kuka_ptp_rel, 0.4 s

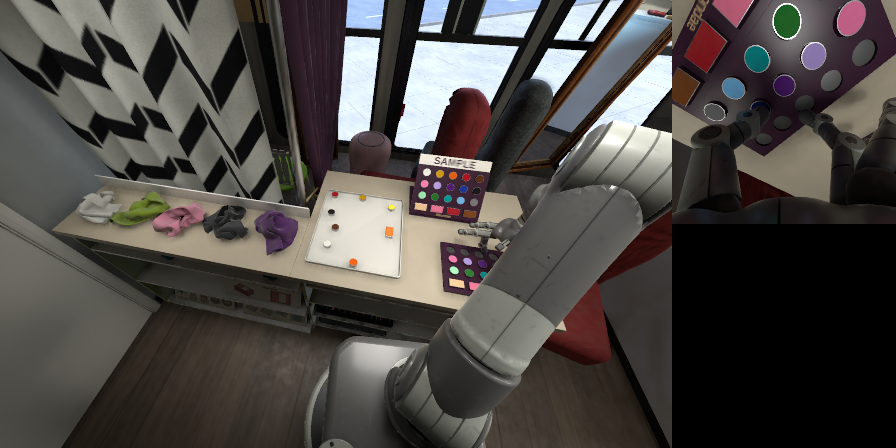R joints 34 36 -6 101 -4 49 -94, 507 -335 45, 4 2 -100, 81 59 4, 40, tips 0 -33 175, 30 124 157, 0 31 178, -30 125 157. Torso joints 758. Base. Camera 14 165 771, 62 6 -78, 10 -99 0

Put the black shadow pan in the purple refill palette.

PTP_REL {A1 -6.00, A2 -4.30, A3 -1.11, A4 3.32, A5 -0.79, A6 0.74, A7 8.31}
GRIP(39.8)
